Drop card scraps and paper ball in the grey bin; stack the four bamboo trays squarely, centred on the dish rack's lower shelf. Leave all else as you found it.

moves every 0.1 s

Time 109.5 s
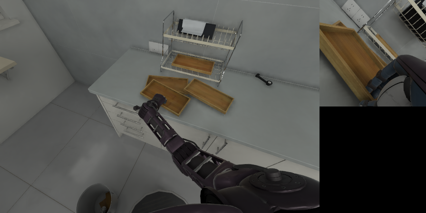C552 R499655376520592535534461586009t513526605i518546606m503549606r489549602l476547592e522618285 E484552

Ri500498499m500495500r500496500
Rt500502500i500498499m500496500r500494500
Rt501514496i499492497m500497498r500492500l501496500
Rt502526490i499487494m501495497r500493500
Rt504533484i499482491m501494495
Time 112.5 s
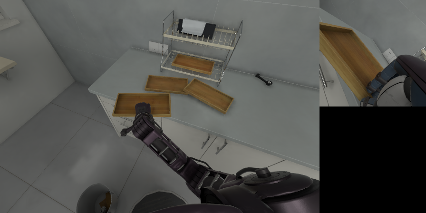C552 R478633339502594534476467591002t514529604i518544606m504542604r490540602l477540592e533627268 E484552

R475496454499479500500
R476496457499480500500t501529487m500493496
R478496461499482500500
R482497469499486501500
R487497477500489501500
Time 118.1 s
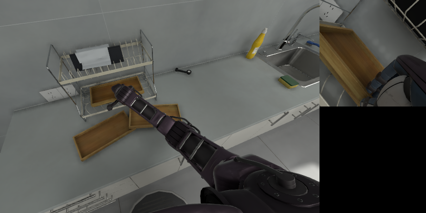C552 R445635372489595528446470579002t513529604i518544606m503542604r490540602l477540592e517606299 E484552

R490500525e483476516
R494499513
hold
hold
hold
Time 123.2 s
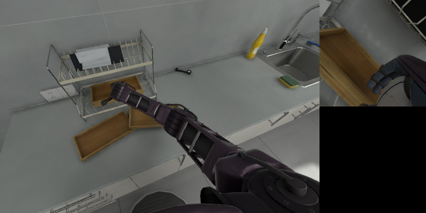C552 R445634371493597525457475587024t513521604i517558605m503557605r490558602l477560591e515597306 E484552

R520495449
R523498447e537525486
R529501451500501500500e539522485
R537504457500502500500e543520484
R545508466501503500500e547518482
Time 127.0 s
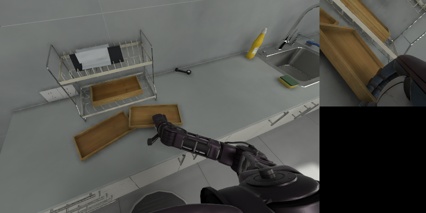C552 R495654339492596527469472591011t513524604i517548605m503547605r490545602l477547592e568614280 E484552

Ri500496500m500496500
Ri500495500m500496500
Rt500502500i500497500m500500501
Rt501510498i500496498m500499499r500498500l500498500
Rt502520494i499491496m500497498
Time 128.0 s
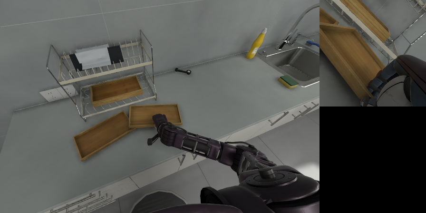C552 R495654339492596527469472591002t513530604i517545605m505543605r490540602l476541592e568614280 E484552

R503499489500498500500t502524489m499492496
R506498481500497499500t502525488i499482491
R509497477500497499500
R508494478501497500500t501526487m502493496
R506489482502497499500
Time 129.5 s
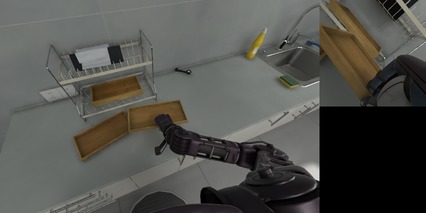C552 R499638328492593536456464582001t514530603i517545606m503542604r490540602l476541592e579608278 E484552

R490497500501499500500
R479494501501498500500
R465491502501496500500t499524489m501492495r500496498
R457489504501494500500
R452487504501494500500
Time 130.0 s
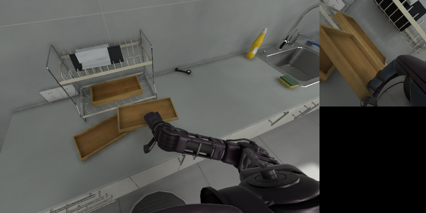C552 R485635330490593536451464579001t514530603i517545606m502542604r489540602l476541592e570612283 E484552

R450486505501494501500e458506521
R448486506501493501500
R449487510501493501500
R454490516501494501500
R460492524501496501500
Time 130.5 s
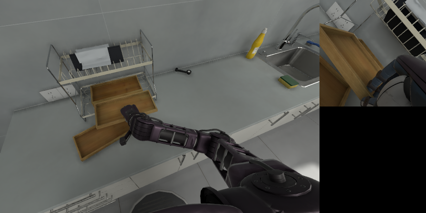C552 R462629335486592536444463574001t514530603i517545606m502542604r489540602l476541592e549613292 E484552

R469496533
R475498539t498524489m502491495r502495498
R480501542e478485518
R482501543
R484502544
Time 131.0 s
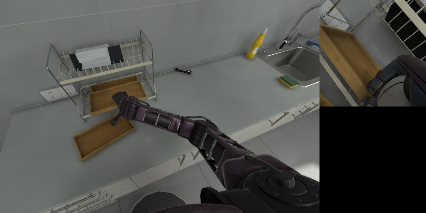C552 R451630355485592535443463573001t513530604i517545606m501542604r490540603l476541592e536607301 E484552

R483502543
R484502543
R484501540
R487500534
R490500526
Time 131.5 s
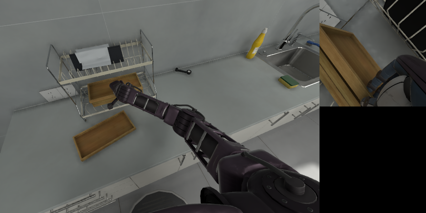C552 R444631374485592535443463573001t513530604i517545606m501542604r490540603l476541592e523599306 E484552

R496499514t497524489m503490494
R499499506
hold
hold
hold
R500502499501501500500
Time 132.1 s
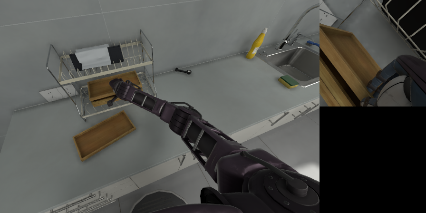C552 R443631377485592536443462573001t513529604i517545606m502542604r490540603l476541592e520597307 E484552

R500505499500502500500
R499507498500503500500
R499507498
R499506498
R500505499
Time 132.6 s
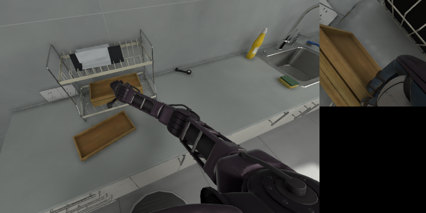C552 R443634376486592536445463575001t513529604i517545606m502542604r490540603l476541592e518598306 E484552

R500503499
R500501499500501500500
R500501499
hold
hold
R500502499t498513496i499490496m502494497r500497499
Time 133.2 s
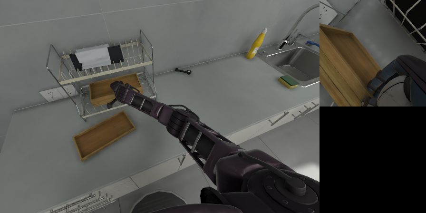C552 R443635377486592536446463576001t513530604i517545606m502542604r490540603l476541592e517598306 E484552

Rt500499500i500499500m500499500r500499500
Rt500498500i500502500m499502500r500502500l500502500
Rt500496500i501504500m499504500r500504500l500504500
Rt500490500i500512499m499511500r500514499l500512500
Rt500489500i500514499m500515500r500518500l499515500
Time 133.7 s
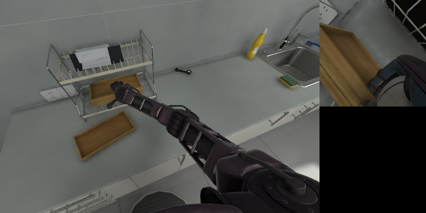C552 R443635377486592536446463576011t513524604i517550606m501547605r490545603l476545592e517598306 E484552

Rt500494500m501511500r500513499l500513500
Rt500501500i500503500l500508500
Ri500499500m502501500l501505500
Ri500497500
R501493496
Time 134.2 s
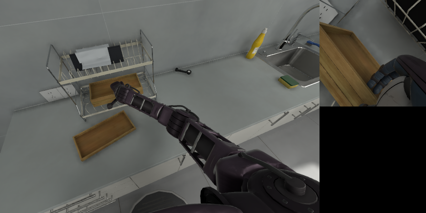C552 R443636377486592536446463576025t513521604i517559605m503558605r490558602l477560592e517598306 E484552

R503482492e512498505
R508478479
R514483462
R519493448
R520497441
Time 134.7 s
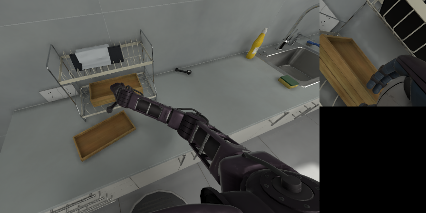C552 R447629364486592536446462575024t513521604i517557605m504558605r490558602l477560592e528603304 E484552

R515503439499498499500e528521482
R505510439498495499500e519518482
R495518440497491498500e510516482
R487523442497489498500e502517481
R483525444497489498500e497515482
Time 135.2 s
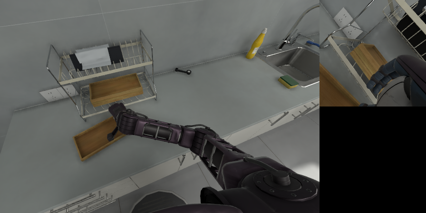C552 R449634336484593532439465571024t513521604i517557605m504558605r490558602l477560592e537613295 E484552

R481527445496489498500
R482523451497490498500
R486519461497491498500
R490512473498494499500
R495506487
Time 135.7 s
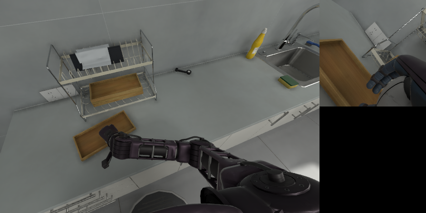C552 R441644315483595526428470562024t513521604i517557605m504558605r490558602l477560592e534618288 E484552

R498502496500499500500
R500500500
hold
R499501501
R497511503
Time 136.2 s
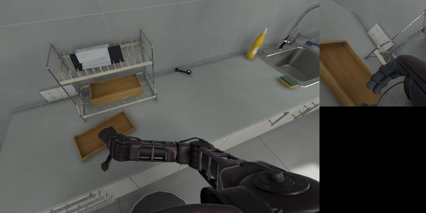C552 R441645314482595525427470561024t513521604i517557605m504558605r490558602l477560592e534618287 E484552

R495521506
R495525506
R495522506
R496518504
R497515503
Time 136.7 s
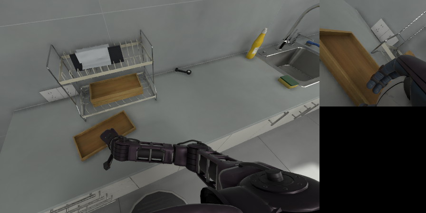C552 R439655317482595525427470561024t513521604i517557605m504558605r490558602l477560592e532619285 E484552

R498510501
R499504500
Rt500499501
hold
hold
Rt500503500i500496500m500496500r500496500l500495500
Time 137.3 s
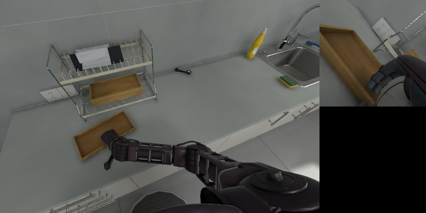C552 R439657317482595525427470561022t512522604i517557605m504558605r490558602l477560592e531620285 E484552

Rt500504500
Rm500496500r500496500l500495500
Rt500503500i500496500m500496500r500496500l500495500
Rt500498500m500496500r500496500l500495500
Ri500496500m500496500r500496500l500495500
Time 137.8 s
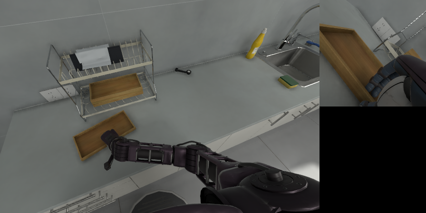C552 R439657317482595525427470561013t512525604i517551605m504551605r490551602l477552592e531620285 E484552

Ri500496500m500496500r500495500l500495500
Ri500496500m500496500r500496500l500495500
Ri500496500m500496500r500495500l500495500
Ri500496500m500496500r500495500
Ri500495500m500495500
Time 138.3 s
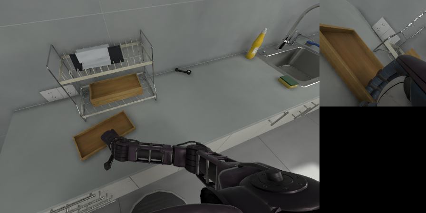C552 R439657317482595525427470561008t512525604i517545605m504545605r490544602l476545592e531620285 E484552

Rt500499500i500497500m500499500r500496500l501498500
Rt501508498i500497498m500499499
Rt502519494i500491496m500498498
Rt504529487i499486492m500494496l500499500
Rt503525489
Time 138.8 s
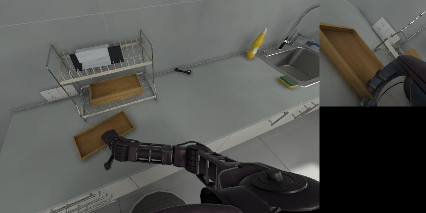C552 R439657317482595525427470562002t514530603i519545605m503543604r490541602l477543592e531620285 E484552

Rt502525489i498482491m501493497r500498500l500498500
Rm501493497l500498500
R500498496i497481491
R503495490500502500500m500492496r501495497
R506491484500504500500e505504493
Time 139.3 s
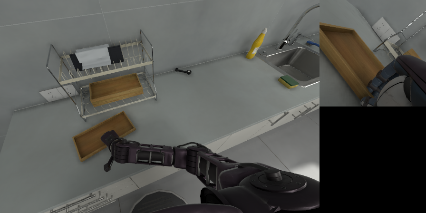C552 R440656315483595525428470563001t514530603i517545605m504543604r489540602l477541592e532620284 E484552

R507487481501504500500
R505481485502504501500
R502472492503503502500
R500468497504502502500
R500470499504501501500
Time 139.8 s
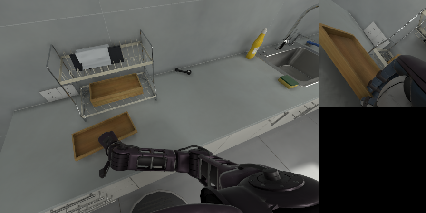C552 R441645310482594530432466565001t514530603i517545606m504542604r489540602l477541592e533622282 E484552

R500479499503501501500t500524489r501497499
hold
R499497499
R499500499501500500500
hold
